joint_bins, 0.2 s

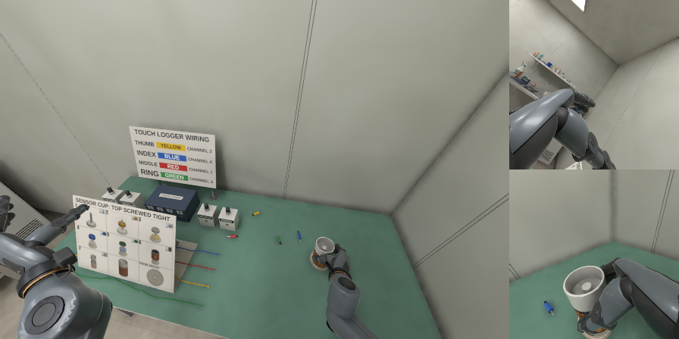R joints -28 30 -24 102 -48 -44 147, 429 -323 68, 64 21 -74, 32 -95 0, 59, tips 16 5 125, 27 81 124, 6 81 124, -14 43 56. L joints -34 15 -1 137 -78 -43 154, 429 386 469, 99 12 -3, 10 -92 -38, 96, tips 17 13 122, 29 -106 123, 6 -107 125, -18 -107 121. Torso joints 794. Base. Camera 135 -11 778, 75 -10 -65, -13 -99 0

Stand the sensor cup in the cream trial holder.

127 128 128 128 128 128 128 118 128 128 128 128 128 128 128 128 128 128 128 128 128 128 128 128 128 128 128 255 128 128 128 128 128 128 128 128 128 128 128 128 128 128 128 128
